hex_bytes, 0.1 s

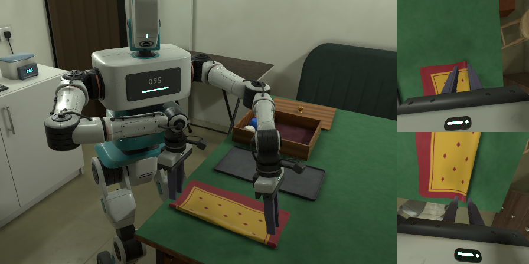R -51 705 917, 1 100 0, -45 0 -89, 28. L 233 704 770, 15 97 -18, -44 -10 -89, 28. Base. Camera 766, 1 47 88, 100 -3 0

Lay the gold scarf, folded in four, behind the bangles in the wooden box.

84F8097DB81C810730AB27CA7B57C68137DB726AB6800800800
